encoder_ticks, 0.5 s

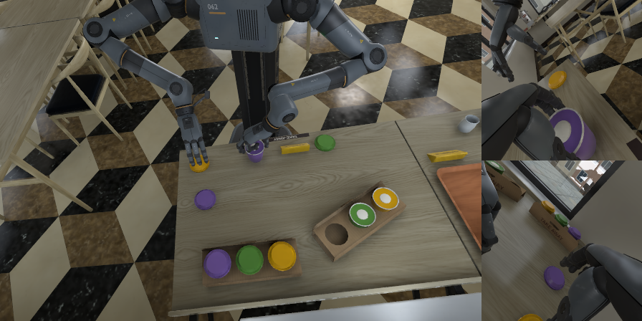R joints 59 68 -92 131 13 -50 79, 486 -68 133, 13 2 -99, 87 47 12, 96, tips 16 -13 122, 29 105 124, 6 107 125, -18 107 121. L joints 6 58 -39 134 54 -54 -13, 399 110 73, 2 -2 -100, -38 93 -2, 73, tips 17 -2 124, 28 -92 125, 6 -92 125, -13 -40 67. Torso joints 664. Base. Camera 956 296 881, -50 -23 -83, -25 96 -11
2724,2827,1006,3541,2193,1480,2946,96,16,-13,122,29,105,124,6,107,125,-18,107,121,2114,2714,1609,3568,2664,1432,1897,73,17,-2,124,28,-92,125,6,-92,125,-13,-40,67,664,0,0,2048

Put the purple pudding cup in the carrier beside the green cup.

2724,2827,1006,3542,2192,1480,2946,96,17,-13,122,29,106,124,6,107,125,-18,107,121,2118,2728,1628,3580,2683,1423,1905,54,17,-16,124,28,-86,125,6,-84,124,-13,-40,61,664,0,0,2048
